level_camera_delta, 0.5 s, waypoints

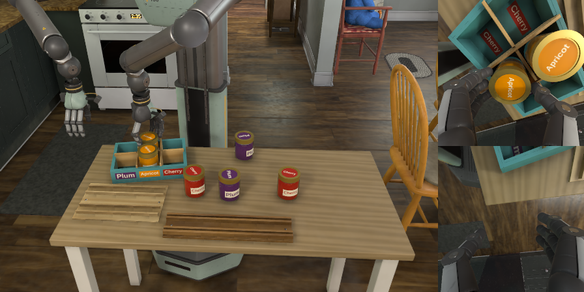R -525 766 1318, 0 100 -1, -11 -1 -99, 91, tips 0 -55 145, 23 54 146, 0 53 147, -23 54 147. L -277 799 1282, 2 100 3, -56 4 -83, 73, tips 0 44 144, 23 -40 147, 0 -47 146, -23 -41 147. Base. Camera 1703, -1 55 84, 100 2 0

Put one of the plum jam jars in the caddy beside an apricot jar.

R500500500500500500501t500500500i500500500m500500500r500500500 L500490500500500500508t500506500i500492500m500498501r500494500 B500500500
